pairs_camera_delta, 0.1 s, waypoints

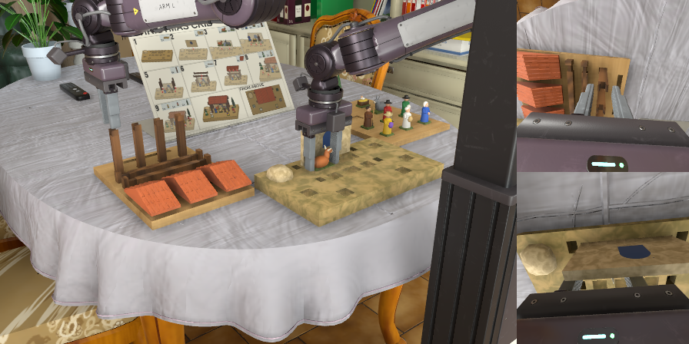R 132 -23 1100, 1 91 41, 82 -24 52, 56. L -298 -106 1079, 3 91 42, -57 -33 75, 28. Base. Camera 1252, -2 -91 -42

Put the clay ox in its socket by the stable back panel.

R: position x=+9 y=-37 z=-17 rotation rx=+0.2 ry=+0.1 rz=-0.3 grip=-1 | L: position x=-1 y=+1 z=+0 rotation rx=-0.1 ry=+0.2 rz=+0.1 | base forward=+0 left=+0 turn_left=+0.0
